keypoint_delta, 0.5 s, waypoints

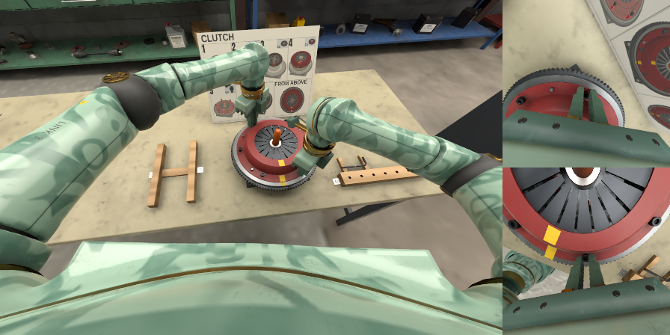R 156 446 241, 0 100 0, 65 0 76, 11. L 4 445 436, 0 100 1, 64 -1 77, 11. Base. Camera 528, 0 87 49, 100 0 0

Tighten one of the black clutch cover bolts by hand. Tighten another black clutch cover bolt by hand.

R497501497476500511525499492 L503501501525499490475499510 B500500500
